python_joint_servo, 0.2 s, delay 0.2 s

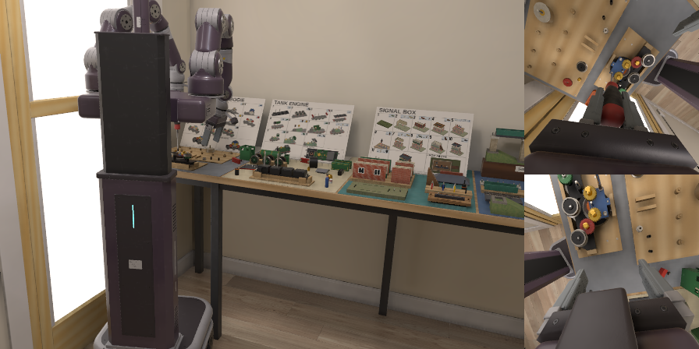R joints 4 20 60 92 78 18 -153, 367 -145 113, 9 29 -95, 96 -30 0, 94. L joints -25 28 33 88 -1 32 121, 420 19 200, -1 1 -100, -100 -9 1, 30. Torso joints 830. Base. Camera -1618 -545 507, 96 8 -26, 9 -100 3
right.servo_j([0.070, 0.345, 1.048, 1.613, 1.357, 0.306, -2.677])
right.gripper.move(0.094)
left.servo_j([-0.444, 0.480, 0.569, 1.544, -0.010, 0.557, 2.118])
left.gripper.move(0.030)
torso.move(0.830)
base.move(0.000, 0.000, 0.000)

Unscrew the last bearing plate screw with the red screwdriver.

right.servo_j([0.070, 0.345, 1.046, 1.614, 1.356, 0.306, -2.676])
left.servo_j([-0.445, 0.477, 0.565, 1.544, -0.001, 0.570, 2.831])
left.gripper.move(0.021)
